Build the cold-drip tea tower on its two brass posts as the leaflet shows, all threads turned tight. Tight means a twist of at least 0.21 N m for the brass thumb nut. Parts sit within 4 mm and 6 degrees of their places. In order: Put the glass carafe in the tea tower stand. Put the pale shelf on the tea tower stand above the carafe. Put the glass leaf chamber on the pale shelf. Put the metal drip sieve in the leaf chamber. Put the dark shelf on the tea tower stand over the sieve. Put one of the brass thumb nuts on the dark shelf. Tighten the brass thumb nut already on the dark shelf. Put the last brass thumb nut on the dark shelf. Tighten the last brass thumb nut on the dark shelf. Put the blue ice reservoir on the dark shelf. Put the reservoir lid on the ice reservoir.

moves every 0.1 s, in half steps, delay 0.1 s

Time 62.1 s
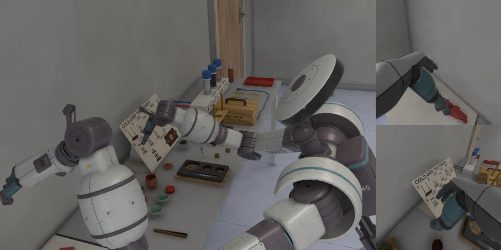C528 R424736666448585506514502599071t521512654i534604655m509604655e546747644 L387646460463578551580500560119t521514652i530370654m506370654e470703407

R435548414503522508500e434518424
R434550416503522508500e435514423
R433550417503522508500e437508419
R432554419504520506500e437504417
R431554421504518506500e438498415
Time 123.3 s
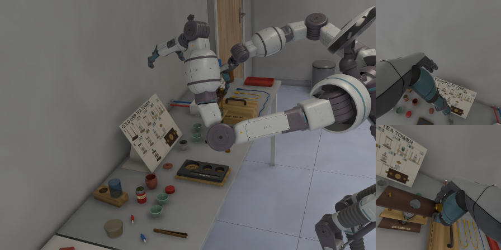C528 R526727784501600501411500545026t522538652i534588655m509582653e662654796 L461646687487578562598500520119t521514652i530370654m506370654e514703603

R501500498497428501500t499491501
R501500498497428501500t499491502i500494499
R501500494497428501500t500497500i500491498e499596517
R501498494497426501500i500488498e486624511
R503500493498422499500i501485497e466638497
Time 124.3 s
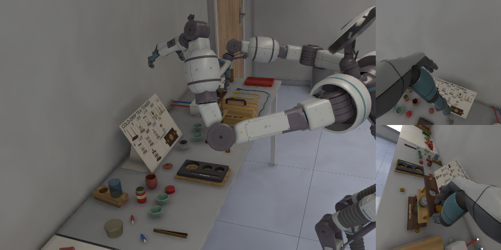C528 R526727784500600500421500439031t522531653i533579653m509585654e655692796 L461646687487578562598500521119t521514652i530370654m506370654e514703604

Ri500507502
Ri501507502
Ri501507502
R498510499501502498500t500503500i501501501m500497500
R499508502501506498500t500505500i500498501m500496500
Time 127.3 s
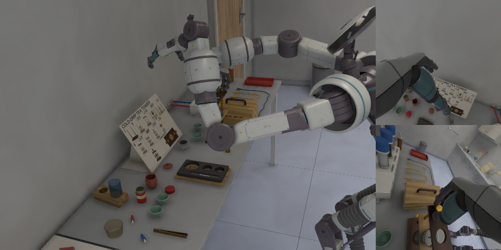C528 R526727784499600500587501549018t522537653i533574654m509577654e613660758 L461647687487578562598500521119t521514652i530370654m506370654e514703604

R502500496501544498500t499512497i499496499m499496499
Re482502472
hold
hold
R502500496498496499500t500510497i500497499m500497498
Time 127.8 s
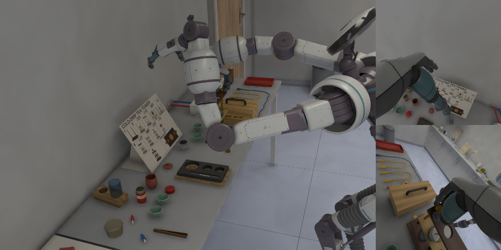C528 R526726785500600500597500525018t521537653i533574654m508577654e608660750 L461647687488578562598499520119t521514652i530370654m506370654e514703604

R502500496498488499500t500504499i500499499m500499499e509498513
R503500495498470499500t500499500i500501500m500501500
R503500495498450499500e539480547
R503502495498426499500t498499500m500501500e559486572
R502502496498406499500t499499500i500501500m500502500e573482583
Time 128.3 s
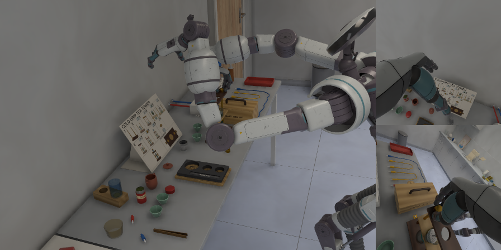C528 R526726784500600500588500548022t523534653i534575654m508578654e615657759 L461646687488578562598500520119t521514652i530370654m506370654e514704604

R502500496499396502500t498498500i500503500m500504501
R502500496499394502500t498495500i500508500m500508501
R502500496497394501500t498494500i500509500m500508501e584456566
R502502496498392499500t498495500m501504500
R502502496497392501500t498496500e594476567
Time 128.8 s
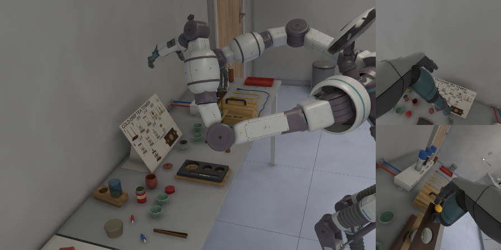C528 R526726784501600500518500598034t522530653i534584654m508586655e635648777 L461646687487578562598500520119t521514652i530370654m506370654e514703604

R502504496497392501500t500501500
R502500496497394501500t500502500i500499500e598502564
R500500496496394503500t501505500i500497500m500499500
R500500496496400503500t501508499i500494499m500497499e583528555
R501500498498406504500t501511498i499494499m499495499
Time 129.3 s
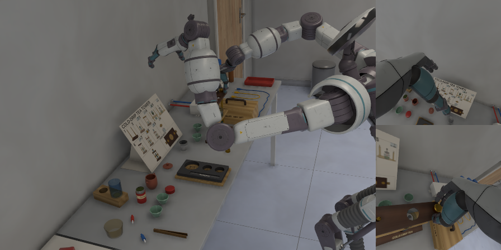C528 R526726784502600500440501580036t521530653i534589655m509586655e653648789 L461646687488578562598500520119t521514652i530370654m506370654e514704604

R500500496498414504500t500507499
R499502497497422501500t499495501i500498500m500502500e537546529
R499500502497428501500t499491502
R499500502497430501500t499491502i501502501m501504501
R499500502497430501500t500496500e505580518 Le501500498
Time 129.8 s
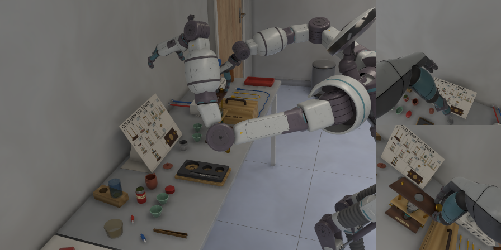C528 R527726784501600501401501513032t521532653i534584654m509585654e665661799 L461646687487578562598500521119t521514652i530370654m506370654e514704604

R497498501497430501500t500500499i500501500e494608513
R497500501497426501500m500499500e477630502
R499502502497422501500t500501500e449634487
R498502504500424500500e438612473
R499502502500452500500
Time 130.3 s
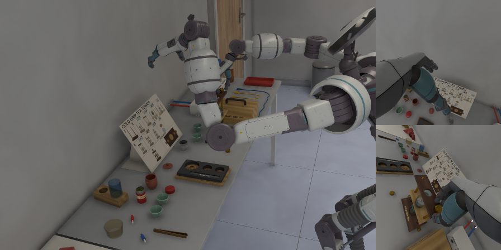C528 R527726784499600500413500451034t521531653i534585655m509585655e657690798 L461646687487578562598500521119t521514652i530370654m506370654e514703604

hold
hold
hold
hold
hold
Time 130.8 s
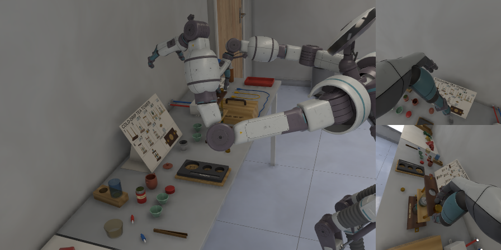C528 R527726784499600500421500439034t521531653i534585655m509585655e655692797 L462646687487578562598500520119t521514652i530370654m506370654e514703604

R498504499
R498502499
hold
R500500500500498500500
hold
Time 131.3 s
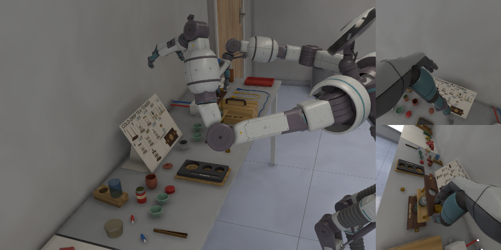C528 R526727784500600500421500439034t521531653i534585655m509585655e655692796 L461646687487578562598500520119t521514652i530370654m506370654e514703604

hold
R498500499500504500500t500504500i500496500m500496500
R498500499500506500500t500505500i500495500m500495500
R498500499500508500500i500495500m500495500
R500500500500510500500t500504500i500495500m500495500
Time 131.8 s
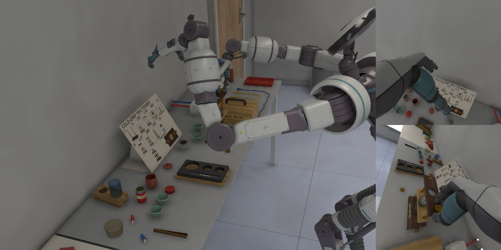C528 R526727784500600500420500441026t522534653i534582655m509581655e655692797 L461646687487578562598500520119t521514652i530370654m506370654e514703604

R500500500500516500500t500499500i500495500m500495500
R500500500500522500500i500495500m500495500
R501502498500538500500i500495500m500499500
R501502498500560500500i500497500
R503502499500576500500t501507498m500497498
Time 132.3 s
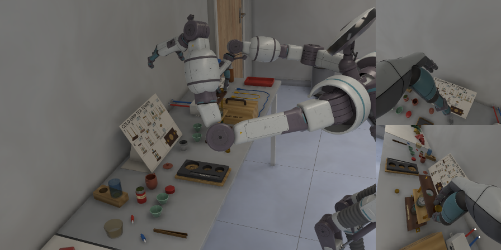C528 R526727784500600500408500460022t521533653i534575655m509577655e660690799 L461646687487578562598500520119t521514652i530370654m506370654e514703604

R503502499500582500500t503513497i499497498m499494497e532480513
R502502501500582500500t502516497i499495498m499491497
R500502500500584500500t501513497i499494498
R500502500502586501500
R501502498503590499500t501511497
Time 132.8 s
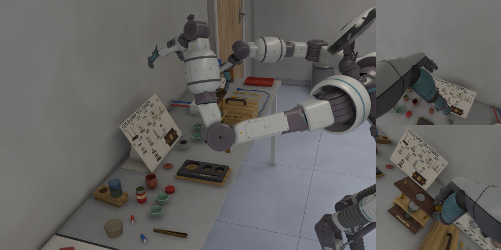C528 R526727784500600499405501530018t521538653i534575654m509577655e662685800 L461646687487578562598500520119t521514652i530370654m506370654e514703604

R501504498501598498500e443476475
R500504500501606498500
R502504501501610498500e411480454
R503502499502612496500
R501504498502610496500e398478434
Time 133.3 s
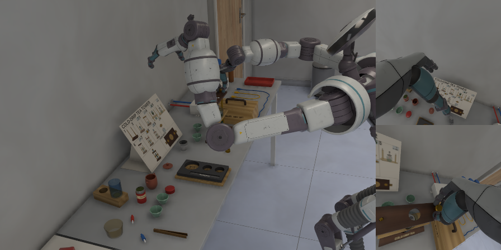C528 R526727784499600499463501593018t522538653i534575655m509577655e645681791 L461646687487578562598500521119t521514652i530370654m506370654e514703604

R501506498502610496500e400446426
R504506497503610495500e403414414
R504506497501612494500e406416404
R501506498500612496500t499511497e408438399
R501504498499604497500e417468403 Le501500498
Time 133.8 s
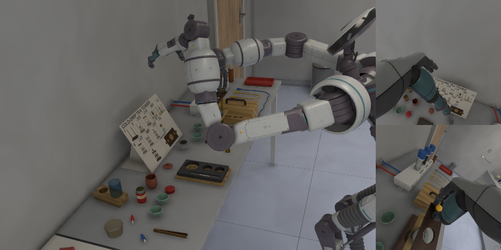C528 R526727784499600500556501583018t522537653i534574654m509576654e622664770 L461646687487578562598500521119t521514652i530370654m506370654e514704604

R501504498501586498500e431478412 Le501496498
R503506499501572498500e441486419
R501506498499562497500e446492419
R499504497499542497500e459498436
R499504497501520498500
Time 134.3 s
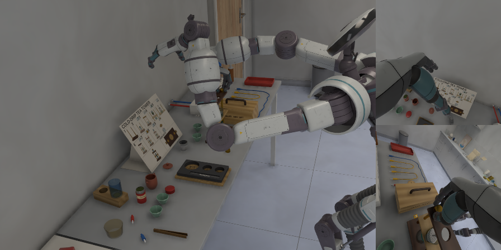C528 R526727784499600500595501530018t520536653i534573654m509576655e608660751 L461646687487578562598500521119t521514652i530370654m506370654e514703604

hold
hold
R499504497498496499500t501511498i499497499m500494498
R500502496498488499500t500505499i499499499m500497499e506496512
R500502496498470499500t500499500i500501500m500501500e524486529
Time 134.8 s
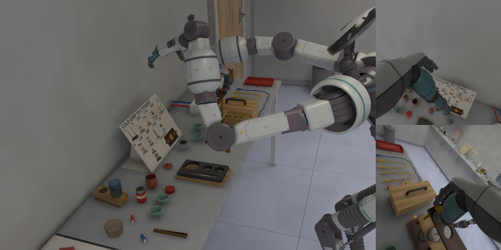C528 R526726784500600500596500527018t520536653i534574654m509576655e608660751 L461646687487578562598500521119t521514652i530370654m506370654e514703604

R502504496498452499500e535484548
R502504496498426499500t498498500m500501500e559486572
R500502496499406502500t498499500i500501500m500502500e571478584
R500502496499396502500t498498500i500502500m500504501
R502502496499394502500t498493500i500507500m500509501e581456572
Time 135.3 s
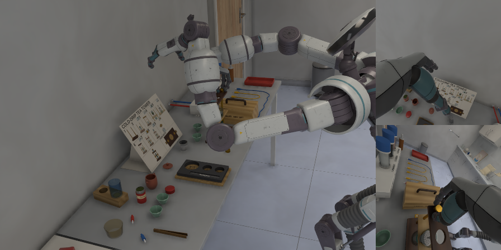C528 R526726784500600500567500575022t521534653i534576655m509577654e622654767 L461646687488578562598500520119t521514652i530370654m506370654e514703604

R502504496498394499500t499492500i499510500m500510500e586456565
R502504496498392499500t499492500i499507500m500507500
R502504496498392499500t499494500m500501499e596478568
R503504499497394501500
R501502498497394501500t500501501i500499500e596500563
